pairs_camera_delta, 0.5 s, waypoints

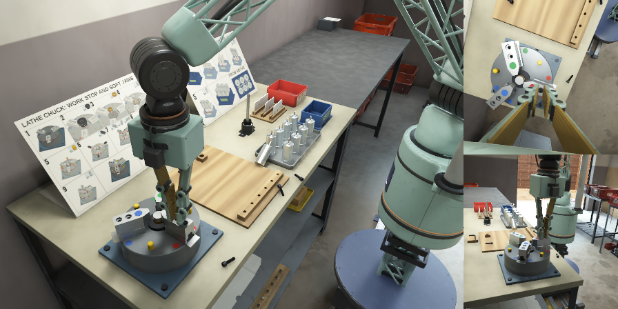R -124 130 754, -1 81 58, 93 23 -30, 12. Base. Camera 701, 1 -81 -58

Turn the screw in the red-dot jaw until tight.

position x=+0 y=-1 z=-1 rotation rx=+0.0 ry=-0.1 rz=-0.1 grip=+15 | base forward=+0 left=+0 turn_left=+0.0
